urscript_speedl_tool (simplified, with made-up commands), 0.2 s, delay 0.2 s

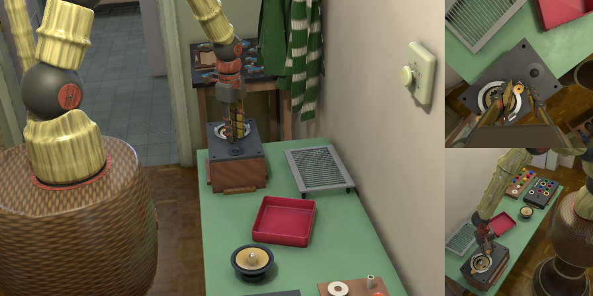R -25 798 1466, 0 100 0, -55 0 -83, 31. Base. Camera 956, -4 50 86, 100 7 0

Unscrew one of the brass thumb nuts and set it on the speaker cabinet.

speedl(in_tool([-0.002, 0.001, 0.000, -0.01, -0.04, 2.09]), a=5)
rq_move(194)
set_base([0.000, 0.000, 0.00])
